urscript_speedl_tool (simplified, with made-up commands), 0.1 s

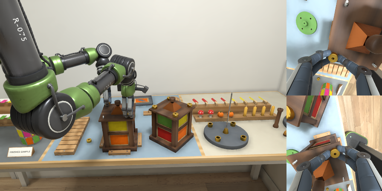R -75 432 759, -1 100 -5, -17 -5 -98, 15, tips 0 -17 144, 12 16 146, -12 15 146. L -191 432 869, -1 100 5, 13 5 -99, 15, tips 0 16 144, 12 -16 146, -12 -17 146. Base. Camera 624, -2 42 91, 100 4 0

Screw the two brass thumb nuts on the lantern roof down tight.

right: speedl(in_tool([0.001, 0.000, -0.010, 0.01, 0.06, -1.09]), a=5)
right: rq_move(252)
right: set_thumb([0.000, -0.060, 0.020])
right: set_index([0.000, 0.056, 0.016])
right: set_middle([0.000, 0.056, 0.016])
left: speedl(in_tool([0.000, 0.001, -0.006, -0.03, -0.03, -1.10]), a=5)
left: rq_move(252)
left: set_thumb([0.000, 0.061, 0.020])
left: set_index([0.000, -0.050, 0.015])
left: set_middle([0.000, -0.050, 0.015])
set_base([0.000, 0.000, 0.00])
